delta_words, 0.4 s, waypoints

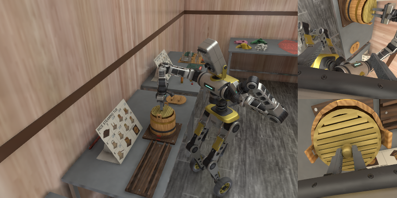R 64 895 1433, 0 100 1, -34 0 -94, 23. L 450 703 1215, -48 71 51, -49 -70 52, 110. Base. Camera 1117, -2 50 87, 100 4 0

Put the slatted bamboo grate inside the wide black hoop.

R right 4 down 74 near 2 tipaway 0 close 23 L right 0
